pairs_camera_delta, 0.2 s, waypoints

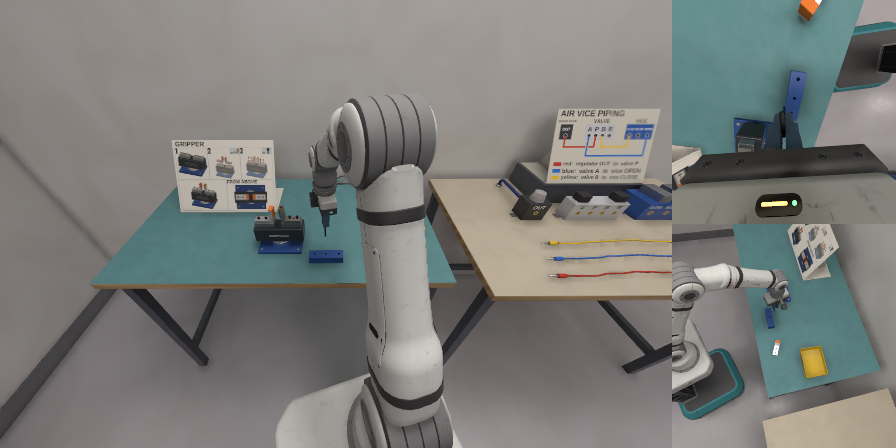R -33 -6 784, -1 75 66, 24 64 -73, 4. Base. Head -17 41. Camera 669, 0 -75 -66

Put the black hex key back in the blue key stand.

position x=+29 y=+21 z=-1 rotation rx=+0.0 ry=+6.2 rz=+5.4 grip=-4 | base forward=+0 left=+0 turn_left=+0.0 | head pan=+0.0 tilt=-0.1
